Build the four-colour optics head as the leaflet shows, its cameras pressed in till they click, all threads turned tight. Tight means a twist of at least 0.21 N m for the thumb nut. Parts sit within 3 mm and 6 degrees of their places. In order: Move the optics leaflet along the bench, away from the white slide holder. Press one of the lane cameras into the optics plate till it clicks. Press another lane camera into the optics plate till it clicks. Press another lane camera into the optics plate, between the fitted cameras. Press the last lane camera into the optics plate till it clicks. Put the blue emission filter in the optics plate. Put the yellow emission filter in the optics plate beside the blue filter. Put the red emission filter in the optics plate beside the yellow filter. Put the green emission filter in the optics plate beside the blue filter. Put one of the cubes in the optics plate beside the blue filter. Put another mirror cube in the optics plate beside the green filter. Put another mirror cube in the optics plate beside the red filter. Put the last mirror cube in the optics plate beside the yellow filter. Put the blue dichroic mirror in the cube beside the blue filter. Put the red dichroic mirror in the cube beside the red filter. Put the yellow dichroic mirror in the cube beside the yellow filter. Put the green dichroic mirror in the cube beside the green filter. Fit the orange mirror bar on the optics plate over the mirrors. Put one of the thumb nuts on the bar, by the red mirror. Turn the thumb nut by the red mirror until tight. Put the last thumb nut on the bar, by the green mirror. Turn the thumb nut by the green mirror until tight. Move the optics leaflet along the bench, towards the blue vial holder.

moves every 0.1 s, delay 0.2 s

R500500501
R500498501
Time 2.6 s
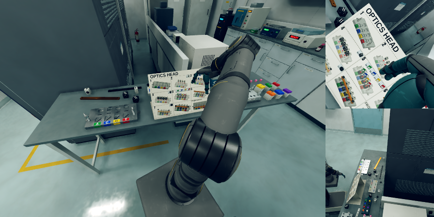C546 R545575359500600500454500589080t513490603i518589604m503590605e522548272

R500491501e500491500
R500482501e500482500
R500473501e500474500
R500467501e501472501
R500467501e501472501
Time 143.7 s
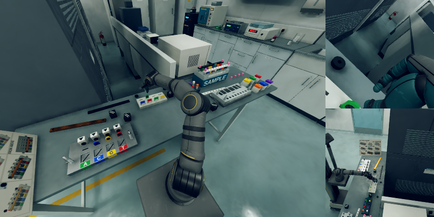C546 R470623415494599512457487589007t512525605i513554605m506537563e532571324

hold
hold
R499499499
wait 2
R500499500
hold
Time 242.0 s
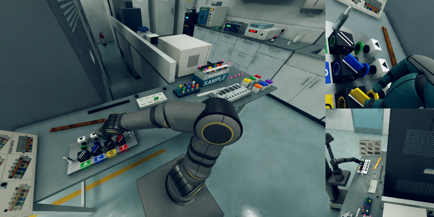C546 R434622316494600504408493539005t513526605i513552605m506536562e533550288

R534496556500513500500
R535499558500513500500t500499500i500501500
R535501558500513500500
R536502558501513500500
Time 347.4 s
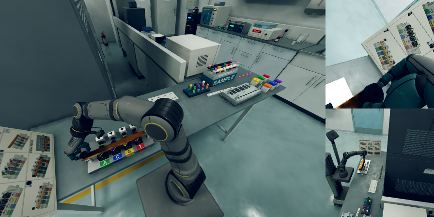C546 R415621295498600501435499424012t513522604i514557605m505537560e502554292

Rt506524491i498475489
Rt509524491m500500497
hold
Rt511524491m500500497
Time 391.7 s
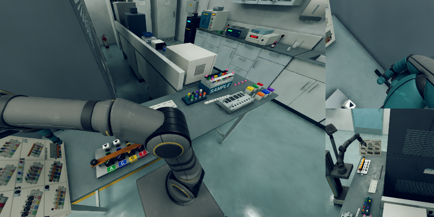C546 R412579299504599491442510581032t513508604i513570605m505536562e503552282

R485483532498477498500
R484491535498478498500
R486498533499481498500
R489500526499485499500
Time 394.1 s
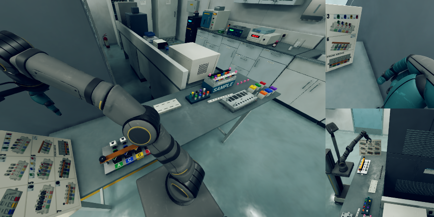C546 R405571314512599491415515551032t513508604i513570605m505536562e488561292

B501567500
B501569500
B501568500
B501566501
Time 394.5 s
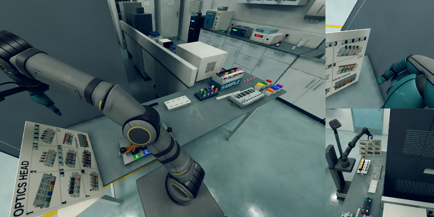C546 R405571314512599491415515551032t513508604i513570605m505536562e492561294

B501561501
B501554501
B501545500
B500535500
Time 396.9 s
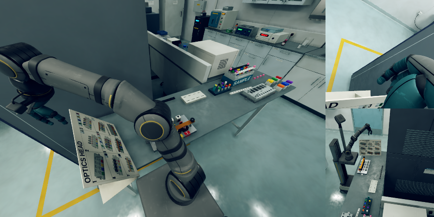C546 R410579304522598500402522498032t513508604i513570605m505536562e497557294

R502523498500477497500
R501523498500477497500
R501523498501477497500
R501522498501477498500
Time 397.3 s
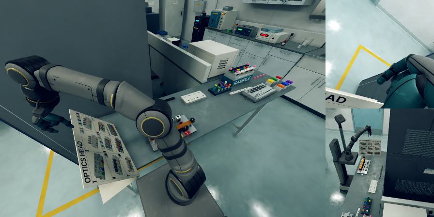C546 R410586304524597506406525475032t513508604i513570605m505536562e496558297

R501521499501478498500
R501519500501480498500
R501517500501483498500
R501514501501486498500
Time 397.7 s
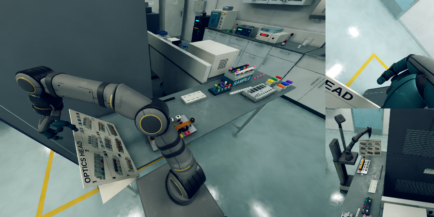C546 R410594303524596514416528453032t513508604i513570605m505536562e495560300

R502509500501491499500
R501504501500495500500
hold
R501500501
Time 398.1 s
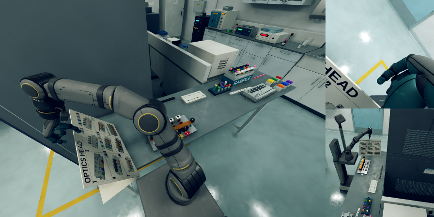C546 R411597303523596518423530443032t513508604i513570605m505536562e494562301

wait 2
Rt500499500i500501500m500500501
Rt500495501i501506501m499501510
Rt500489501i503513500m499508527
Rt500484499i504515499m498532540
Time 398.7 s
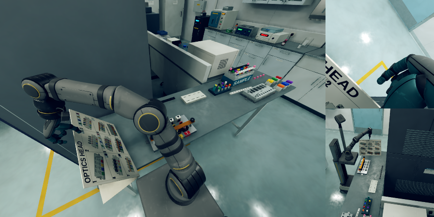C546 R411598303523596518424529442034t513507604i513572606m505536564e494562301

Rt500486498i504513498m499551533
Rm499546517
Rm500525503
Rm500511500
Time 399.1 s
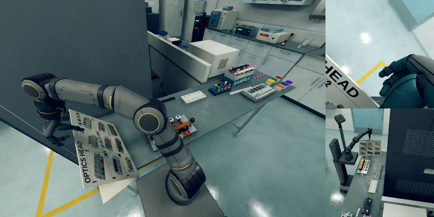C546 R411598303523596518424529442074t512493604i517587605m504571605e494562301

Rm500504500
hold
hold
R498499503t500510501i500495501m500495500
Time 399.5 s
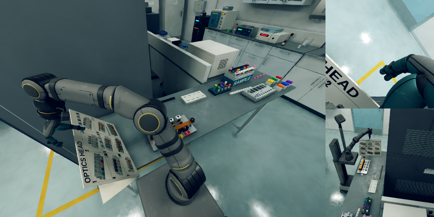C546 R411598303523596518424529442080t512490603i518589604m504589605e494562301

R495500506500500499500t500516501i500489501m500489500
R496503507t500516501i500488501m500488500
R499509506t500513500i500488500m500488500
R504515505t500513500i500489500m500488500
R506521505t500512500i500489500m500488500
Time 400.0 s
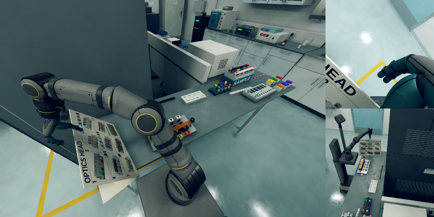C546 R409599305524595518424530442058t513506604i518576605m504577605e492563302

R508525505t500507500i500488500m500488500
R508528506t500504500i500495500m500495500
R508525505t500502500i500495500m500495500
R507521505t500503499m500499499
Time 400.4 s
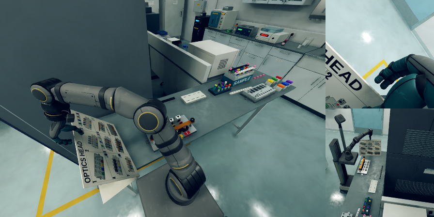C546 R411605306524595518424530442036t513516604i518564606m504565606e495562303

R505513503t501514497i500490498m500495498
Rt500502500i500497500m500498500
Rt501510498i500492498m500495499
Rt500497502i500500501m500500501
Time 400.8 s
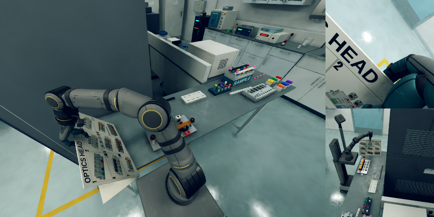C546 R413612307524595518424530442023t513523603i517558605m504561604e497561304

Rt500500501i500497500m500496500
Rt499500501i500498501m500497501
Rt500503500i500496500m500496500
Rt500504500i500496500m500496500
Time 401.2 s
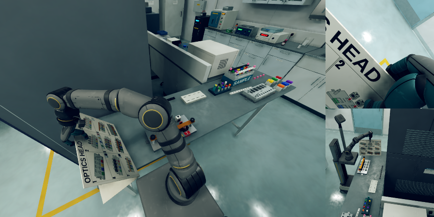C546 R413612307524595518424530442020t513524604i517555605m504558605e497561304

Rt500504500i500495500m500495500
Rt500503500i500496500
Rt500504500i500495500m500496500
Rt500504500i500495500m500495500
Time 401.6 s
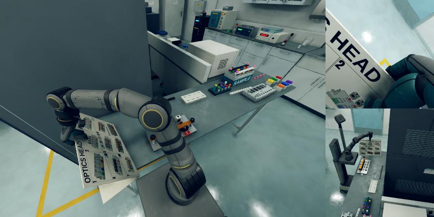C546 R413612307524595518424530442010t513528604i517550605m504552605e497561304

Rt500499500i500495500m500495500
Ri500495500m500495500
Ri500496500m500495500
Rm500495500
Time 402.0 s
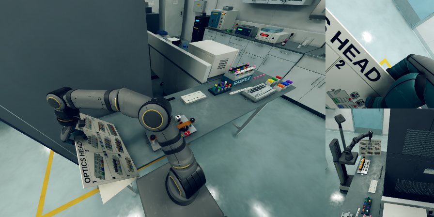C546 R413612307524595518424530442005t513529605i517545605m504548605e497561304

Rt500506498i500495498m500499499
Rt502519493i499488494m500496497
Rt503529486i498481490m500493495
Rt504530484i497479488m500492495
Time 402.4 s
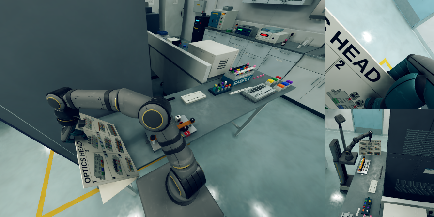C546 R413612307524595518424530442001t513529604i518542605m504543605e497561304

Rt504528485
hold
Rt504527486
Rm502492496
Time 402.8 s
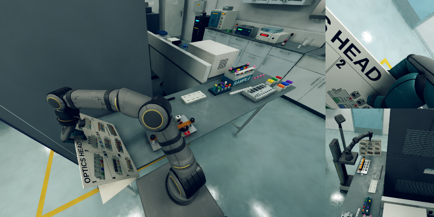C546 R413612307524595518424530442000t513533603i518542605m502543604e497561304

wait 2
R503496504
R506493506500500501500
R511489510
R515487511
R518487513e514495502
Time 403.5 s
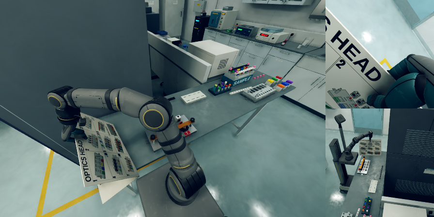C546 R414611309523596518424529442000t513533603i518542605m503543604e498561303

R519487514
R520490516
R520492515
R515489511
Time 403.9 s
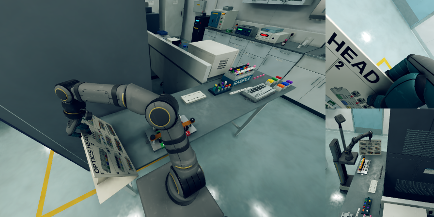C546 R420607314523596518424529442000t513532603i518541605m503543604e503559304

R508484506m501491495
R503479502500502500500
R501475501500504500500
R503471502500507500500
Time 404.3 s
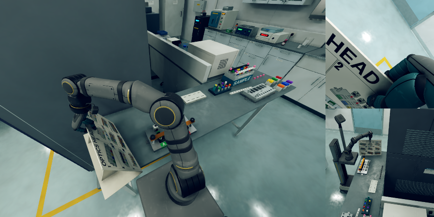C546 R423602316523596517423529443000t513532603i518541605m501542604e505557303

R504467503500509500500
R507463505500510499500
R510459508500512499500
R514458511500513499500
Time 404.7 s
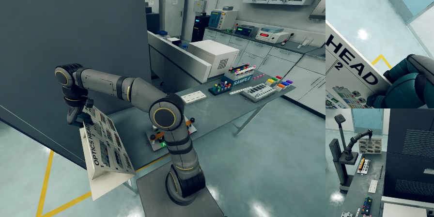C546 R424591317525596515418529451000t513532603i518541605m502542604e505557301

R519459515500513500500
R524464518500513500500
R528468522500513500500
R532474524500514500500
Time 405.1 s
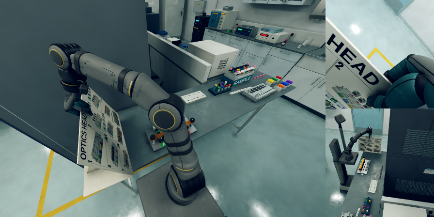C546 R430578321527596511411529464000t513532604i518541605m502542604e506556300

R534479526500514500500
R536485527501514499500
R537490528500513499500
R538494529500513499500t503528485i497479487m503491494
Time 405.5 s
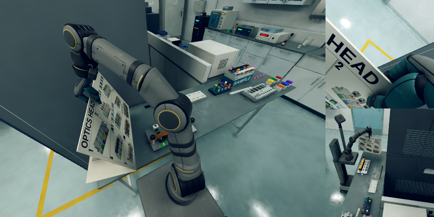C546 R441572330528596507407529479000t513532604i518541605m502542604e510554298

R539497529500513500500
R539498529500513500500
R538499529500513500500
R538499530500514500500
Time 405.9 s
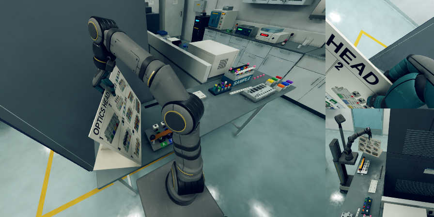C546 R452571338529596503405529491000t512531604i518540605m502542603e516552295

R538499530500514499500
R536499528500513499500
R534499526500512499500
R530499523500510500500
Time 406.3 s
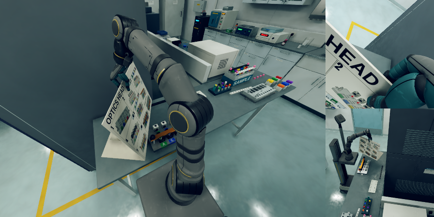C546 R466571349529596498405529508000t512531604i518540605m502542603e519551294

R526499520500509500500
R521499515500507500500
R515499511500505500500
R509499507500503499500
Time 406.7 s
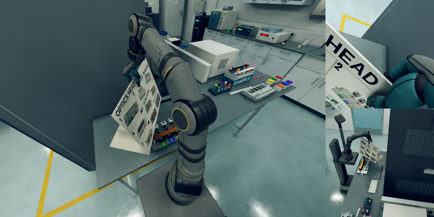C546 R473571355528596495406529517000t512531604i518540605m502541603e521551295

hold
hold
hold
hold
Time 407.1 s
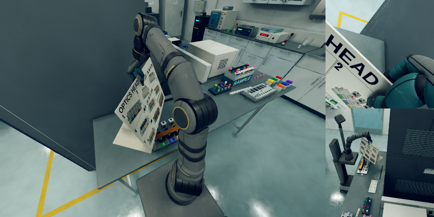C546 R475571356529596494406530519000t512531604i518540605m502542603e521551295

hold
hold
R500499500
hold
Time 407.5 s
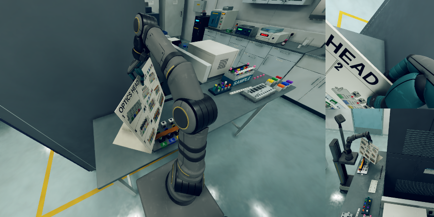C546 R475571356529595494406530519000t512531604i518540605m502542603e521551295

hold
B500498500
B500490500
B500479500
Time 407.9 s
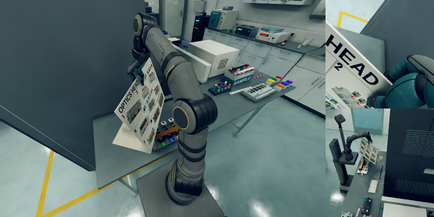C546 R475571356529595494406530519000t512531604i518540605m502542603e521551295

B500468499
B500458499
B500449499
B500441499
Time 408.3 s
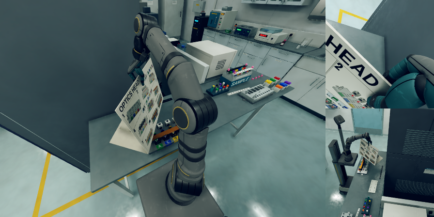C546 R476571357529595494406530519000t512531604i518540604m502542603e519551294

B500436499
B500432499
B500430499
B500430498
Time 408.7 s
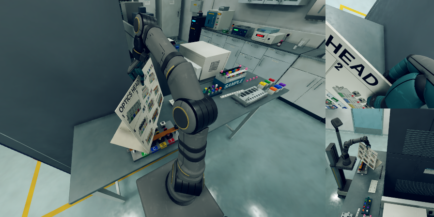C546 R475571356529595494406530519000t512531604i518540604m502542603e518551294

B500432498
B500436499
B500442499
B500450499
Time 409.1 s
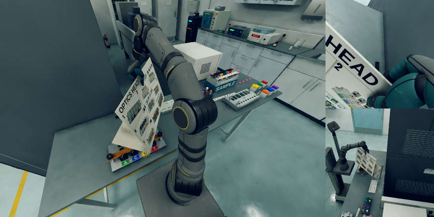C546 R475571356529596494406530519000t512531604i518540604m502542603e518551294

B500458499
B500468500
B500479500
hold
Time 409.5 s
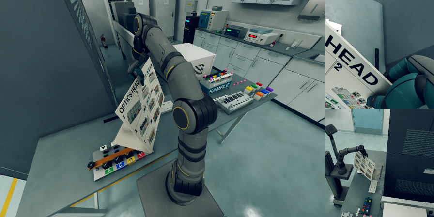C546 R475571356529596494406530519000t512531604i518540604m502542603e520551295

hold
Rt504530484i498479487m503490494
hold
hold
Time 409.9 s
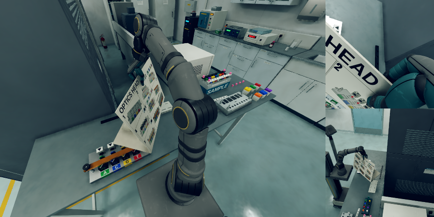C546 R475571356529595494406530519000t512531604i517540604m502542603e521551295

hold
hold
R505499501500501500500
R510499502500503500500
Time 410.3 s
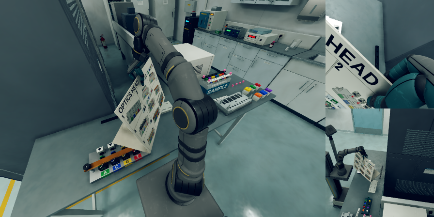C546 R475571356529595494406530519000t512531604i517540604m502541603e521551295

R518499503500505500500
R524499504500506500500
R530499505500508500500
R536499506500510500500
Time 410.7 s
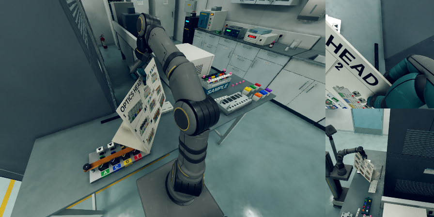C546 R480571357529596493407529523000t512531604i517540604m502541603e522551293

R541499506500512500500
R545499507500512499500
R547499507500513499500
R547499508500513499500
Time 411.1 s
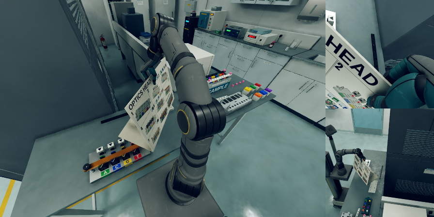C546 R494571359527596489412529536000t512531604i517540604m502541603e523550289

R547499507500513500500
R547500507500513500500
R548500507500513500500
R548501508500513500500
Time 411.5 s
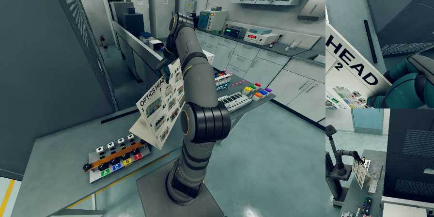C546 R510571362525596485418529549000t512531604i517540604m502541603e525549287

R548504508500513499500
R547507508500513499500
R545512507500514499500
R543516507500514500500
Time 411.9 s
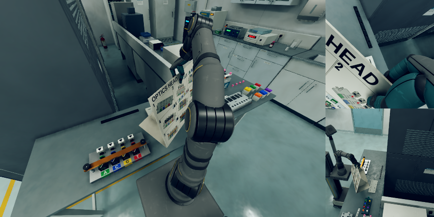C546 R524572364523596482425529559000t512531604i517540604m502541603e527549288

R540522506500513500500
R537528506500513500500
R531534505500513499500
R525537504500513499500
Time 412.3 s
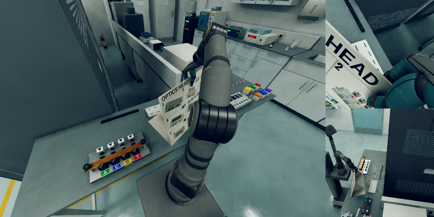C546 R537579366520596478435529570000t512531604i517540604m502541603e529550288

R518539503500513499500
R513538502500512500500
R509535502500510500500
R505530501500509500500
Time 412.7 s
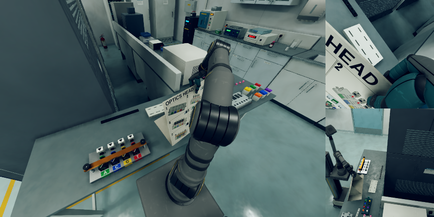C546 R545592367517595475447530579000t512531604i517540604m502541603e529549286

R503525501500507500500
R501521501500506500500
R500518501
R500515501
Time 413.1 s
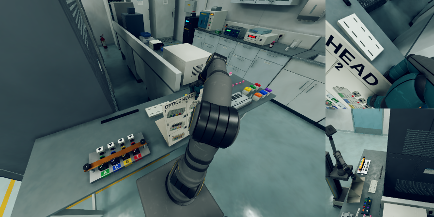C546 R546602367514596474454530584000t512531604i517540604m502541603e529549286

R498510502
R497505505
R495502509
R493502513
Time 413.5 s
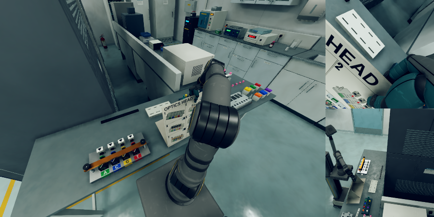C546 R546606368514596474455530584000t512531604i517540604m502541603e529549286

R491503516
R491505517
R491507517
R492508516
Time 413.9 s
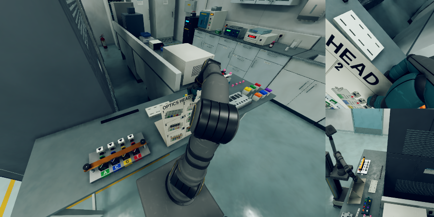C546 R543607372514595474455530584000t512531604i517540604m502541603e530550289

R492509514
R493509512
R494508510
R495507508
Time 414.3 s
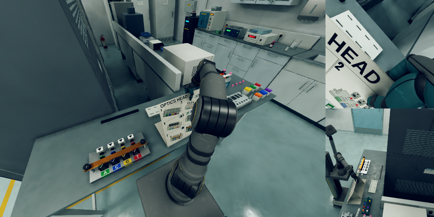C546 R540610378514595474455530584000t512531604i517540605m502542603e531551293

R497505506
hold
hold
hold
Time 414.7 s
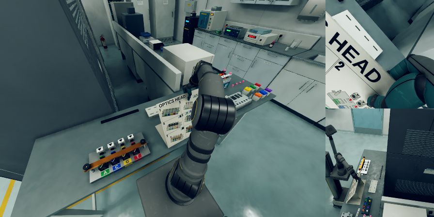C546 R539612379514595474455530584000t512532603i517540605m502542604e532552295

hold
Rt501516494i499489495m502495497
Rt500499500i500499500m500499500
Ri500501500m500501500
Rt500498500i498501500m499501500
Ri499502499m499502499
